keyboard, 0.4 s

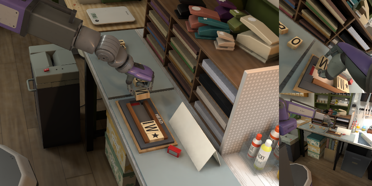R 76 781 1016, 11 99 0, 96 -10 26, 24, tips 15 15 122, 15 76 123, 7 33 76, -8 29 69, -17 31 61. Base. Camera 1613, 5 61 79, 100 -8 0

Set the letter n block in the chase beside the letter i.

> d14 f4 s80 q4 l1 x15 ring 0 0 -1
